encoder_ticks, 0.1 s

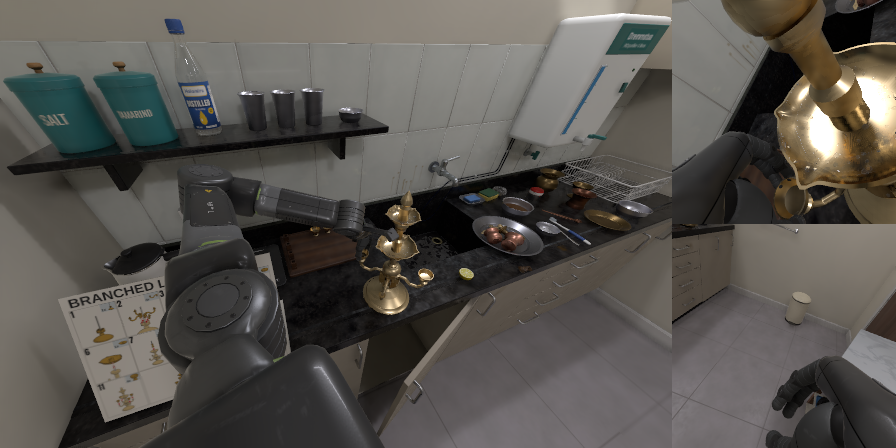R joints 87 123 -99 63 138 -69 -50, 96 -732 221, 9 32 -94, 96 -27 0, 19, tips 15 30 124, 23 64 125, 7 64 125, -10 40 66, -22 39 59. L joints 88 90 -105 122 44 -65 78, 376 451 162, -2 2 -100, -85 -53 1, 34, tips 15 -22 124, 24 -71 126, 6 -70 126, -10 -43 56, -22 -41 51. Torso joints 380. Base. Head 57 38. Camera 35 71 666, 43 66 -62, 84 -54 0
3034,3449,924,2766,3619,1265,1481,19,15,30,124,23,64,125,7,64,125,-10,40,66,-22,39,59,3045,3066,859,3436,2545,1303,2937,34,15,-22,124,24,-71,126,6,-70,126,-10,-43,56,-22,-41,51,380,0,0,2048,2699,2480

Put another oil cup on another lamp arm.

3034,3449,924,2766,3619,1265,1481,19,15,30,124,23,63,125,6,64,125,-10,40,65,-22,39,59,3039,3064,854,3433,2536,1310,2945,19,16,-30,123,23,-67,124,6,-65,124,-10,-43,56,-22,-42,52,380,0,0,2048,2699,2480
